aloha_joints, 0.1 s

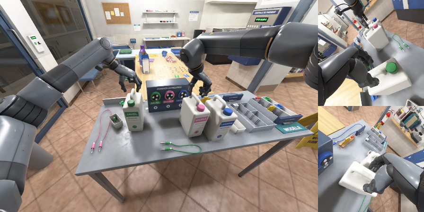R joints 119 48 -115 67 -77 93 -69, 626 -174 1149, -4 13 -99, 19 -97 -14, 52, tips 17 12 123, 27 81 124, 6 82 124, -13 41 67. L joints 74 57 -45 76 111 -84 -45, 648 183 1152, 0 -1 -100, -17 99 -1, 52, tips 17 -12 124, 27 -81 125, 6 -81 125, -13 -40 66. Torso joints 692. Base. Camera 135 4 1458, 77 3 -63, 4 -100 0
[1.291, 0.996, -0.794, 1.319, 1.936, -1.467, -0.782, 0.54, 0.017, -0.012, 0.124, 0.027, -0.081, 0.125, 0.006, -0.081, 0.125, -0.013, -0.040, 0.066, 2.069, 0.838, -2.008, 1.176, -1.335, 1.623, -1.212, 0.55, 0.017, 0.012, 0.123, 0.027, 0.081, 0.124, 0.006, 0.082, 0.124, -0.013, 0.041, 0.067, 0.692, 0.000, 0.000, 0.000]

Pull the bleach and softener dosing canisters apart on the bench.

[1.293, 0.993, -0.795, 1.314, 1.935, -1.470, -0.783, 0.54, 0.017, -0.012, 0.124, 0.027, -0.081, 0.125, 0.006, -0.081, 0.125, -0.013, -0.040, 0.066, 2.068, 0.838, -2.008, 1.174, -1.336, 1.625, -1.214, 0.54, 0.017, 0.013, 0.123, 0.027, 0.081, 0.124, 0.006, 0.081, 0.124, -0.013, 0.041, 0.067, 0.692, 0.000, 0.000, 0.000]
